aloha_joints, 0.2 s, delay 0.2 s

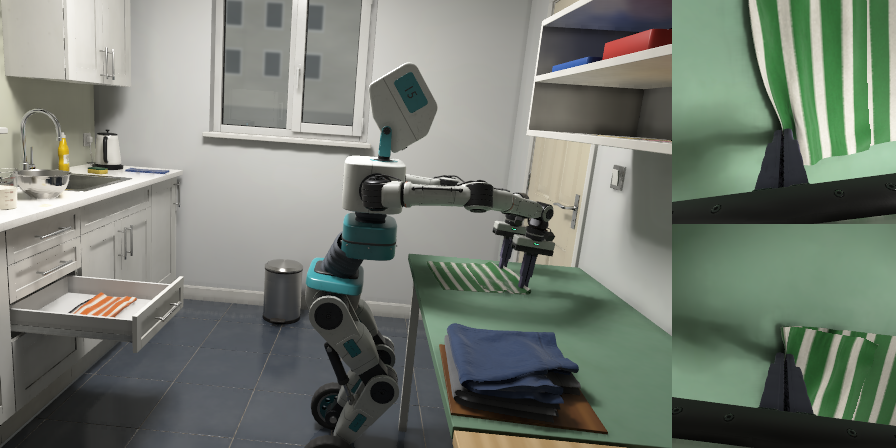R joints 95 12 -111 51 -70 83 -56, 580 -125 819, -10 0 -100, -99 -4 10, 3. L joints 84 14 -85 54 87 -94 -47, 569 117 817, -10 -1 -99, -99 -4 10, 2. Torso joints 286. Base. Camera 2 -1923 1353, -4 98 -20, 100 6 7
[1.467, 0.246, -1.488, 0.951, 1.527, -1.635, -0.828, 0.02, 1.663, 0.203, -1.931, 0.894, -1.228, 1.446, -0.976, 0.02, 0.286, 0.000, 0.000, 0.000]

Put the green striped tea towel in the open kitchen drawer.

[1.498, 0.323, -1.479, 1.124, 1.505, -1.625, -0.735, 0.04, 1.743, 0.259, -1.966, 1.050, -1.223, 1.390, -0.893, 0.02, 0.285, 0.000, 0.000, 0.000]
